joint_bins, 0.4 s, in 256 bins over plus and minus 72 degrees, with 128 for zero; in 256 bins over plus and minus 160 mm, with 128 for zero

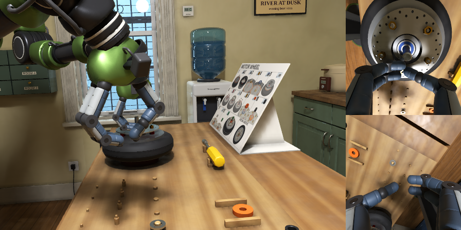R joints 33 -3 107 36 -86 119, 445 -382 169, 0 0 -100, -85 -52 0, 16, tips 0 -17 130, 12 16 131, -12 16 131. L joints -43 3 91 -30 -66 -130, 445 -47 108, 0 0 -100, 100 4 0, 0, tips 0 9 129, 12 -5 129, -12 -10 131. Torso joints 837. Base. Camera 486 -800 284, 7 98 -18, 100 -8 -4

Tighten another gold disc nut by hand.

128 128 128 128 128 128 33 128 128 128 128 128 128 128 128 128 128 128 126 128 129 129 0 128 122 123 128 133 125 128 134 124 128 128 128 128
